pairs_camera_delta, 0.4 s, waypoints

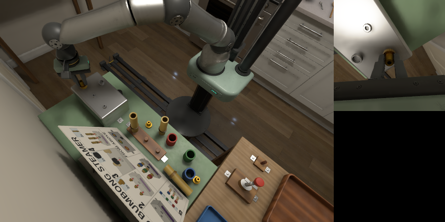R -358 -121 704, -11 48 87, -95 20 -23, 18. Camera 713, 11 -48 -87

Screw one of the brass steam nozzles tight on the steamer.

position x=+0 y=+0 z=+1 rotation rx=-5.9 ry=+25.4 rz=+45.6 grip=-18
